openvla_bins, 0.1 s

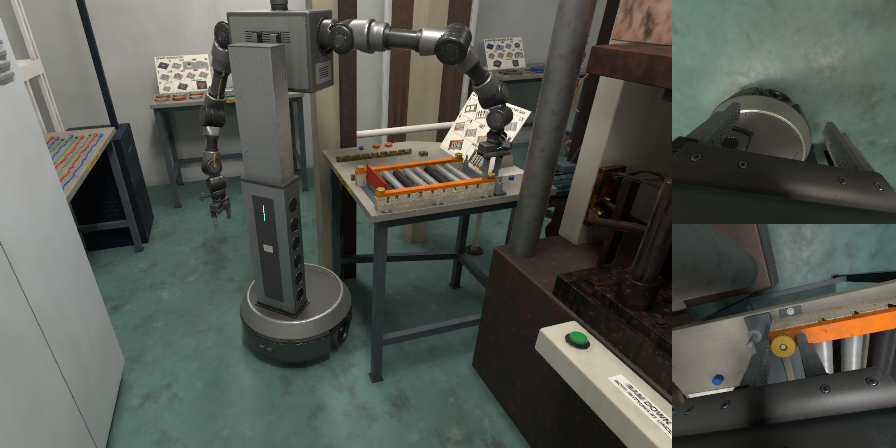R 575 -188 1571, 2 88 48, -96 15 -24, 35. L -562 -9 2099, 2 88 48, 28 -46 84, 110. Base. Camera 1549, -2 -88 -48

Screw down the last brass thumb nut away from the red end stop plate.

128 129 128 129 167 149 53 128 128 128 128 128 128 255 128 128 128
